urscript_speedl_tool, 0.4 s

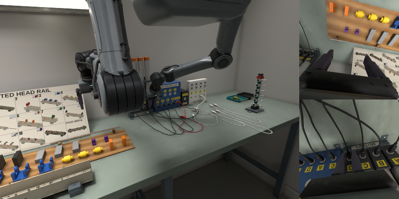R -4 353 968, -18 90 39, -91 0 -42, 20. L -274 225 673, -10 97 23, -91 0 -42, 94. Base. Camera 428, -2 31 95, 100 5 0

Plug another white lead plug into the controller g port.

speedl(in_tool([0.059, -0.076, -0.078, 0.07, 0.00, 0.15]), a=5) # right
rq_move(202) # right
speedl(in_tool([0.000, 0.000, 0.000, 0.00, 0.00, 0.00]), a=5) # left
rq_move(0) # left
set_base([0.000, 0.000, 0.000])
